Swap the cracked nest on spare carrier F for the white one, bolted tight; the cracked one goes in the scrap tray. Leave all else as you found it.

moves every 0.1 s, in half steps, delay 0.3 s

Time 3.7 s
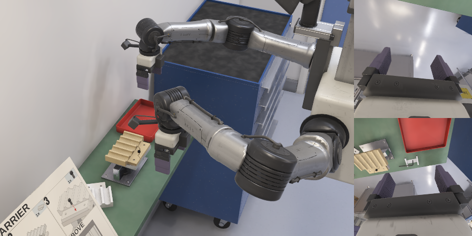C538 R481740615500600500539500592094e556708644 L500728502500600500539500592094e546673435

hold
B500505500
B500518500
B499534500
B499547500
B499550501
B499544501
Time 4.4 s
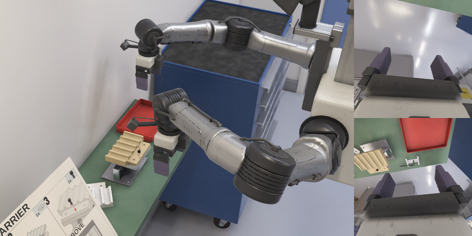C538 R480740613500600500539500592094e555708642 L498729499500600500539500592094e545673433

B499530500
B500513500
hold
hold
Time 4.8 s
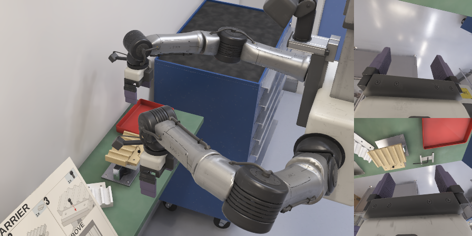C538 R472740593500600500539500592094e548708624 L491728480500600500539500592094e538673415

hold
hold
hold
hold
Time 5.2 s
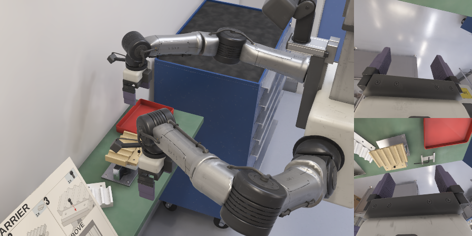C538 R472740593500600500539500592094e547708621 L491728479500600500539500592094e537673412

L501502504500500500460
L500506515500494500460
L501514531501488502460
L502526558501478504500
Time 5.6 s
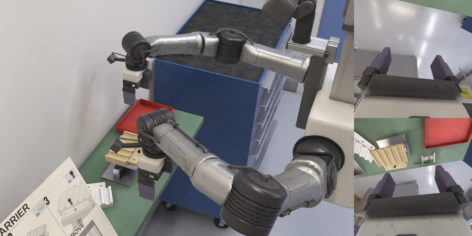C538 R472740592500600500539500592094e547708621 L490728479500600500539500592094e537673412

L505536582503470503464
L506542599505464503500
L505544603506462505500e452464593
L506546605506460505500e444490587
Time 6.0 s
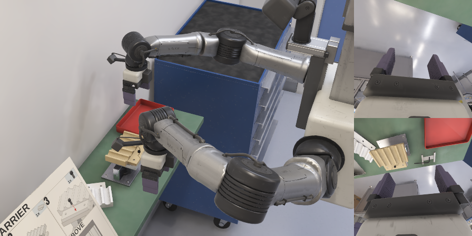C538 R472740592500600500539500592094e547708621 L491731485499600500531500595077e534669417

L507546607506460505500e435518579
L506544605506460505500e431536574
L504544606506460505500e434540577
L504544606508460504500e441538584
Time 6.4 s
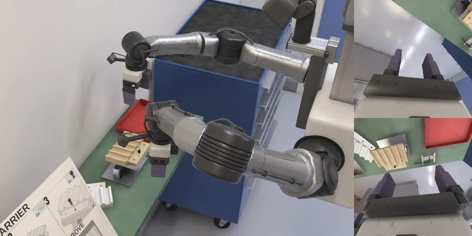C538 R472740592500600500539500592094e547708621 L492741509495600502501498600050e524663436

L506546605508462504500e449536590
L505542601508462504500e450554579
L505540595508466504500e441600559
L503530570507474502500e449604531
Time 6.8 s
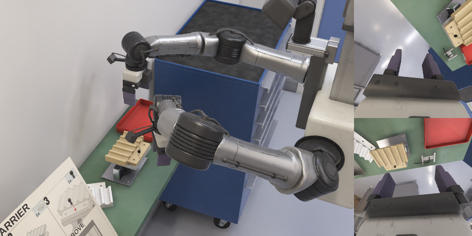C538 R472740592500600500539500592094e547708621 L493750530492600504474494596050e511670453

L500516534504486501500e472564511
L498502507503494501500e492522501
L497500499
hold
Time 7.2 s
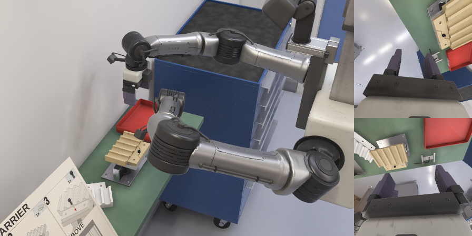C538 R472740592500600500539500592094e547708621 L494758547489599506454490588050e500686466

hold
hold
hold
L497498497
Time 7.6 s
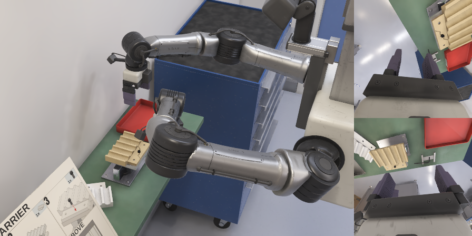C538 R472740592500600500539500592094e547708621 L494758547489599506453489588050e499688466

L493494492499498503500
L489492485497496503500
L486490477495496506500e508482487
L482488470495496506500e512478484
L478482465495494506500e514474479
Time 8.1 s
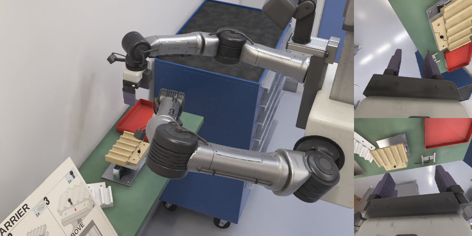C538 R472740592500600500539500592094e547708621 L493757546488599506453489587050e499688465

L475480460494492506500e516472476
L473476454494490508500e517472474
L471474448492488509500e521468466
L470472440492486509500e524468463
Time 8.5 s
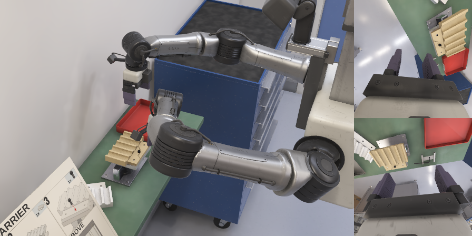C538 R472740592500600500539500592094e547708621 L489754540484599502450490586050e501684462

L471468434492486509500e527468460
L471464429493486511500e532468454
L473462422493484511500e535466453
L476462417492482509500e539468450
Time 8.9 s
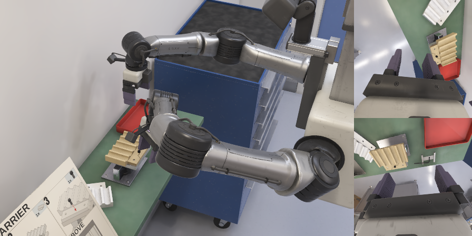C538 R472740592500600500539500592094e547708621 L484750530479598496444491582050e506678455

L479460414494480508500e542470449
L482462409494480508500e546474446
L487462406496478508500e549476443
L493464404495478506500e551482442
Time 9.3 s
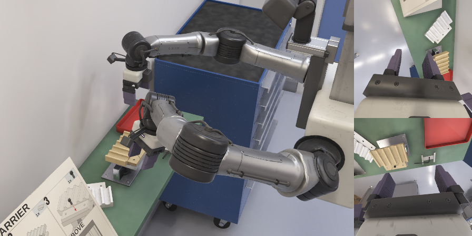C538 R472740592500600500539500592094e547708621 L478741512472595488435490575050e513671445

L497466404497478505500e554488439
L503470405499478504500e556494438
L510474405501476502500e558498438
L517480407502476499500e558506438
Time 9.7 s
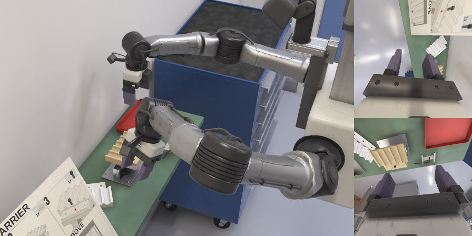C538 R472740592500600500539500592094e547708621 L475733493470594481424489565050e523667433

L520486410504478499500e557514436
L524494417506480498500e554520439
L526502424508482498500e553526441
L529508434509484495500e550534444
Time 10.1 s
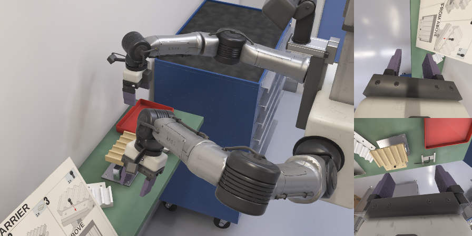C538 R472740592500600500539500592094e547708621 L478728473472594478415487551050e535667420

L532514442511484494500e546542448
L532520450510486493500e541548449
L532524461512490492500e534552456
L531528473514494491500e528556462
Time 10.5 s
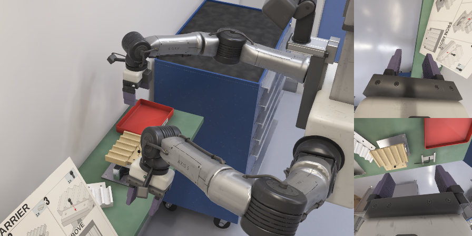C538 R472740592500600500539500592094e547708621 L483729460476595481410486541050e545672407

L531532484514496491500e523560466
L529534493513498489500e514562470
L526532502513500489500e505562477
L525532513513504489500e500564481
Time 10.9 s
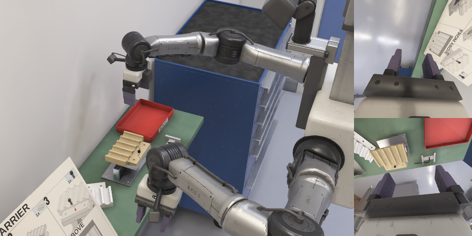C538 R472740592500600500539500592094e547708621 L490734451483598490406487532050e553683397

L521532521514506491500e494564487
L519530527512508492500e486560494
L519526534510510493500e482556497
L517522539510514493500e476550503
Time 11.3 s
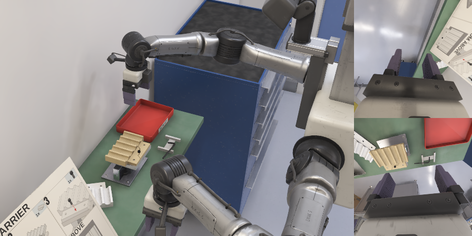C538 R472740592500600500539500592094e547708621 L495740452489599498406491532050e555696392

L515518541508516493500e471546507
L513514542506516494500e465544509
L514510544505516494500e466540513
L512508544505518494500e465532515
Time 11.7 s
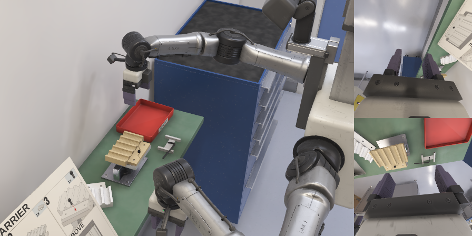C538 R472740592500600500539500592094e547708621 L499746458495600507408493538050e552708391

L512506544503518497500e464526518
Re502498499 L511502543501518497500e464518520
Re499500498 L513498540499518498500e464512520
L512496538498518501500e463508522
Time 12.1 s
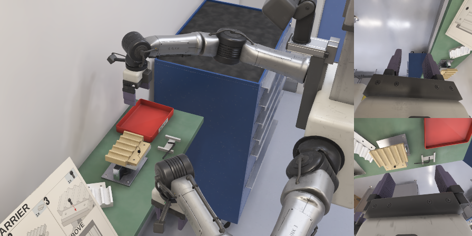C538 R472740592500600500539500592094e547708621 L502748468501599511414495550050e545716394

L512496536498518501500e465504522
L510496532498516501500e467500521
L509494529496516501500e469496520
Re499500498 L508492527494514502500e471494522
